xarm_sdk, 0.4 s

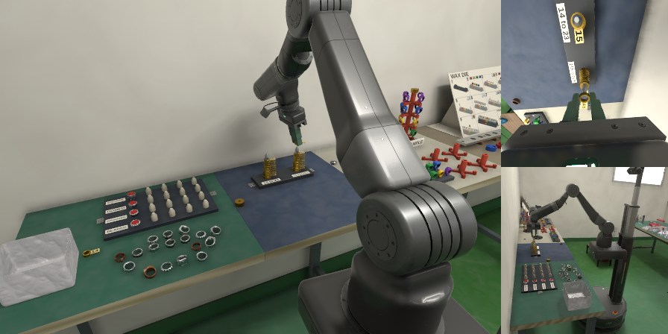R 697 -98 936, 3 -26 -97, 99 12 0, 19. Base. Camera -218 316 1358, 86 -22 -47, -27 -96 -3
arm.set_servo_cartesian([696.8, -97.5, 936.2, -179.8, 14.9, 96.8])
arm.set_gripper_position(148)
base.move(0.0, 0.0, 0.0)

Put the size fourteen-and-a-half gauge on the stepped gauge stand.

arm.set_servo_cartesian([695.8, -97.3, 932.6, -180.2, 14.6, 100.1])
arm.set_gripper_position(3)
base.move(0.0, -0.2, 0.0)
